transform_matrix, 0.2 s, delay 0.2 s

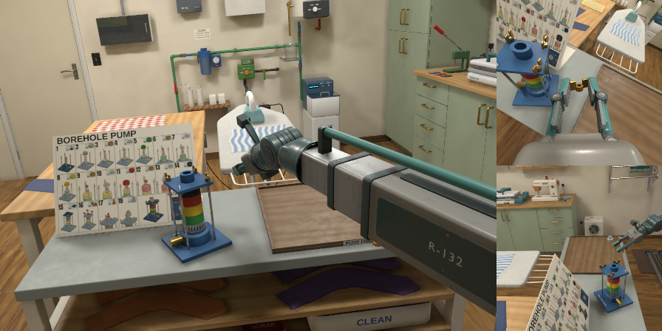R 781 307 217, 85 30 -44, 44 -86 25, 30. Camera -205 356 581, 94 -5 -35, -9 -99 -8
matrix: 0.304 0.436 0.847 0.781 0.403 -0.865 0.301 0.307 0.863 0.249 -0.439 0.217; gripper: 0.030

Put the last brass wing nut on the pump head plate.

matrix: 0.147 0.361 0.921 0.740 0.187 -0.924 0.333 0.392 0.971 0.123 -0.203 0.235; gripper: 0.022
